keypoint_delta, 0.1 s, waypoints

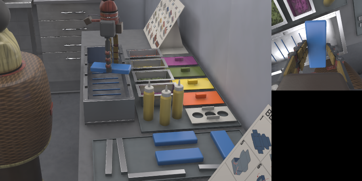R -90 553 1253, 1 100 -1, -17 -1 -99, 55. Base. Camera 749, 0 47 88, 100 -1 0

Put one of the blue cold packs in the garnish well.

R490510539491499496509501508 B501500500
